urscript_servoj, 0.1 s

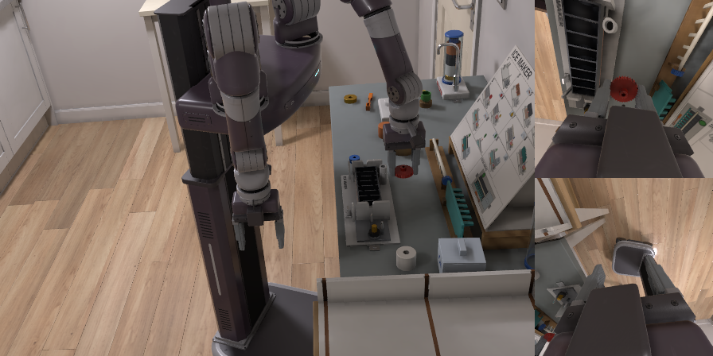R joints 61 48 9 138 1 -15 9, 175 -394 121, 0 0 -100, -94 -35 0, 74. L joints -32 30 61 60 -1 29 145, 398 -20 105, 0 1 -100, 93 37 0, 46. Torso joints 887. Base. Camera 694 -1330 993, -38 74 -55, 91 39 -11
servoj([1.0575, 0.8346, 0.1543, 2.4155, 0.0091, -0.2650, 0.1514]) # right
rq_move(53) # right
servoj([-0.5560, 0.5215, 1.0700, 1.0504, -0.0201, 0.5074, 2.5235]) # left
rq_move(131) # left
set_torso([0.887])
set_base([0.000, 0.000, 0.0000])

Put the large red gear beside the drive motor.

servoj([1.0577, 0.8346, 0.1543, 2.4155, 0.0070, -0.2647, 0.1532]) # right
servoj([-0.6797, 0.5892, 1.0242, 0.9981, 0.0010, 0.5365, 2.6189]) # left
rq_move(158) # left
